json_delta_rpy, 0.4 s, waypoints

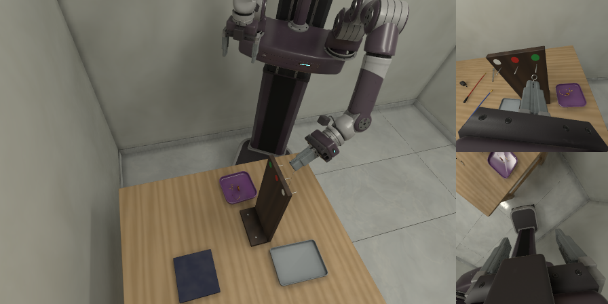R 311 -160 422, 0 0 -100, 0 -100 0, 94. L 619 118 299, 63 -60 -49, -77 -51 -37, 1. Base. Camera 1165 41 973, -61 -15 -78, -31 95 5

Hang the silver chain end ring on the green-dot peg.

{"right": {"position": {"x": -0.6, "y": 0.0, "z": 0.1}}, "left": {"position": {"x": 9.4, "y": -13.5, "z": -7.8}, "rotation": {"roll": 0.0, "pitch": 0.1, "yaw": 0.0}, "grip": 0.02}, "base": {"forward": -0.4, "left": 0.2, "turn_left": 0.0}}
